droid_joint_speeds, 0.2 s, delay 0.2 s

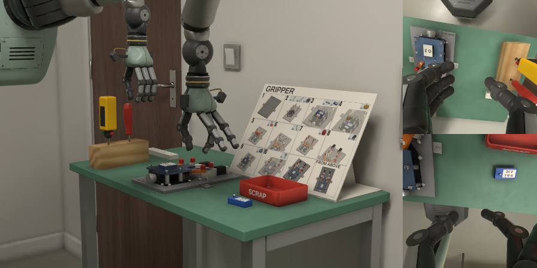R joints 113 49 -127 121 -66 3 -120, 440 -260 144, -1 0 -100, 15 -99 0, 35, tips 0 -27 145, 23 102 129, 0 26 147, -23 102 129. L joints 117 20 -115 107 -69 21 87, 487 75 242, -2 1 -100, -2 100 1, 47, tips 0 33 144, 23 -33 146, 0 -32 146, -23 -33 147. Torso joints 779. Base. Camera -473 -1365 414, 63 76 -17, 77 -64 0

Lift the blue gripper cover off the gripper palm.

[0.01, 0.00, 0.00, 0.01, 0.00, 0.00, 0.01, 0.72, 0.000, 0.000, 0.000, 0.000, 0.000, 0.000, 0.000, 0.000, 0.000, 0.000, 0.000, 0.000, -0.38, -0.64, -0.08, -0.54, 0.16, -0.17, 0.07, 0.61, 0.000, 0.000, 0.000, 0.000, 0.000, 0.000, 0.000, 0.000, 0.000, 0.000, 0.000, 0.000, -0.001, 0.000, 0.000, 0.00]
